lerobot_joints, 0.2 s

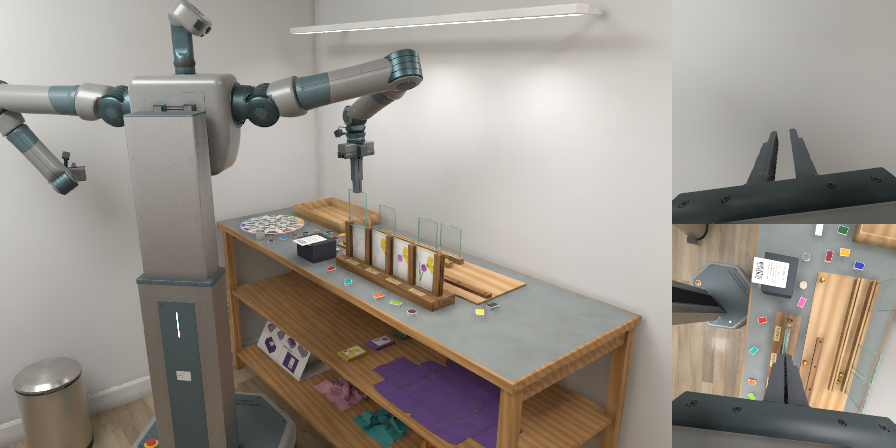R joints 19 106 -43 138 -98 65 -4, 304 -492 302, -2 -2 -100, 71 -70 0, 2. L joints 16 98 -92 129 121 96 146, 362 652 360, 87 50 4, 50 -87 -1, 22. Torso joints 904. Base. Camera -1623 -722 774, 94 15 -30, 15 -99 -2
{"right_j1.pos": 18.7, "right_j2.pos": 105.7, "right_j3.pos": -43.2, "right_j4.pos": 137.6, "right_j5.pos": -97.6, "right_j6.pos": 65.0, "right_j7.pos": -4.1, "right_grip.pos": 1, "left_j1.pos": 15.7, "left_j2.pos": 98.3, "left_j3.pos": -91.6, "left_j4.pos": 129.1, "left_j5.pos": 120.9, "left_j6.pos": 95.9, "left_j7.pos": 146.1, "left_grip.pos": 17, "t1.pos": 904.4, "forward.pos": 0.0, "left.pos": 0.0, "turn_left.pos": 0.0}

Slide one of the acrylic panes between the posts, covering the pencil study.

{"right_j1.pos": 18.1, "right_j2.pos": 105.6, "right_j3.pos": -46.7, "right_j4.pos": 137.0, "right_j5.pos": -100.6, "right_j6.pos": 61.1, "right_j7.pos": -4.0, "right_grip.pos": 0, "left_j1.pos": 15.6, "left_j2.pos": 98.3, "left_j3.pos": -91.6, "left_j4.pos": 129.1, "left_j5.pos": 120.9, "left_j6.pos": 95.9, "left_j7.pos": 146.1, "left_grip.pos": 17, "t1.pos": 904.3, "forward.pos": 0.0, "left.pos": 0.0, "turn_left.pos": 0.0}
